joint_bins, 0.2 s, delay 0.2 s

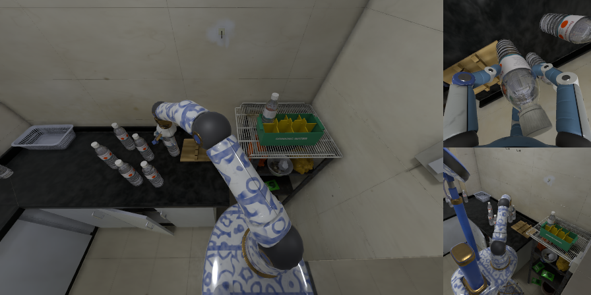R joints -38 49 6 67 -9 44 11, 565 441 242, 28 21 -94, 76 56 34, 56, tips 0 -38 147, 32 18 146, -30 16 146. Torso joints 582. Base. Head 0 52. Camera 16 151 849, 62 0 -78, 0 -100 0

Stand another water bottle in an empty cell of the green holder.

140 107 128 148 133 129 124 75 128 128 128 128 128 128 128 128 128 128 128 128 128 128 128
